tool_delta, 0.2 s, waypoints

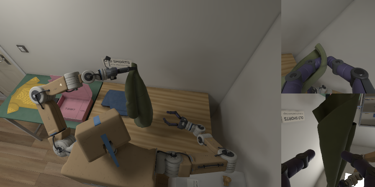R 139 1004 542, -87 -3 49, -49 -1 -87, 45, tips 0 -31 146, 0 30 147. L -65 591 609, 93 14 35, 33 -74 -58, 0, tips 0 4 146, 0 -11 147. Base. Camera 2144, -4 80 60, 100 5 0

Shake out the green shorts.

R506500505497492501501t500500500i500500500 L501508496493494507500t500468478i500546466 B500500500
